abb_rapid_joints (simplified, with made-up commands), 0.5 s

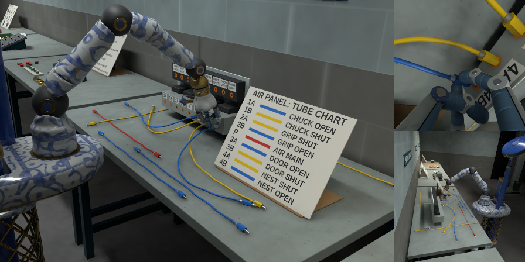R joints 27 35 16 94 -8 34 -9, 616 -130 77, 31 0 -95, 95 1 31, 17, tips 0 28 101, 11 1 144, -11 1 144. Torso joints 522. Base. Camera -276 -1269 609, 55 76 -36, 81 -58 2
MoveAbsJ [26.9,35.3,16.1,94.2,-8.1,34.4,-9.4], v10, fine, tool0;
g_MoveTo 17.5;
Set_thumb [0.0,28.4,101.1];
Set_index [11.0,1.4,143.6];
Set_middle [-10.6,1.5,143.8];
Set_torso [521.8];
Set_base [0.0,0.0,0.0];

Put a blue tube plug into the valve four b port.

MoveAbsJ [26.5,35.9,16.0,93.1,-8.2,34.8,-9.2], v10, fine, tool0;
g_MoveTo 16.0;
Set_thumb [0.0,28.3,101.1];
Set_index [-9.7,-1.2,131.7];
Set_middle [10.0,-1.0,132.0];
